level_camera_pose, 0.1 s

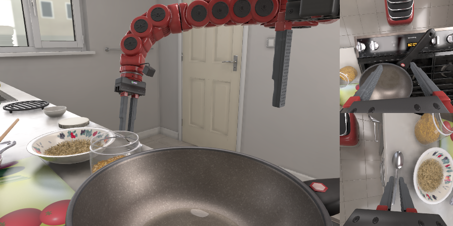R -124 222 686, -8 92 -38, -78 -30 -55, 15. L 179 70 307, 0 100 0, 68 0 -73, 80. Camera 1176, 0 26 97, 100 1 0
R469556421492592462422470445015 L545517327500600500568500427080

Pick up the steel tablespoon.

R469559420492592462422470445015
